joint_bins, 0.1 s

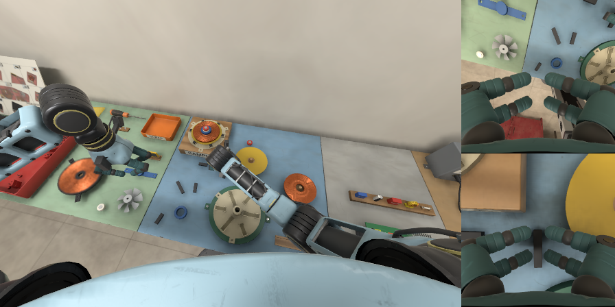R joints 18 -4 -44 79 -8 -83 147, 478 -5 16, 36 -8 -93, -22 -98 0, 14, tips 19 -15 109, 19 16 109, -19 15 109, -19 -16 109. L joints 49 71 -47 133 84 -101 146, 356 257 251, 0 0 -100, 0 -100 0, 14, tips 19 15 109, 19 -15 109, -19 -15 109, -19 15 109. Torso joints 785. Base. Head -4 57. Camera 123 -3 672, 54 -4 -84, -6 -100 0

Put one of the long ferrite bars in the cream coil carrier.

128 128 128 128 128 129 128 34 128 128 128 128 128 128 128 128 128 128 128 128 128 128 128 128 128 128 128 34 128 128 128 128 128 128 128 128 128 128 128 128 128 128 128 128 128 128
